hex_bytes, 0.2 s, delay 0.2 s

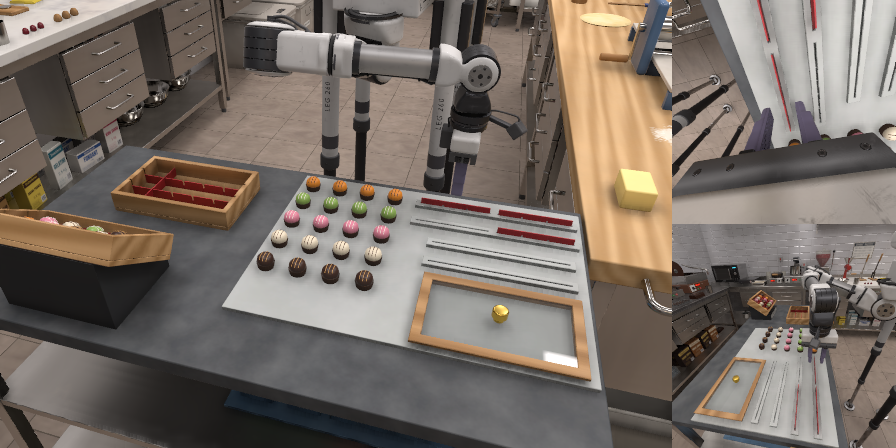R 233 529 859, -1 100 0, -27 0 -96, 32. Base. Camera 603, 0 59 81, 100 0 0

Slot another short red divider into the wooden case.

8087F9887800800800DA1800800800
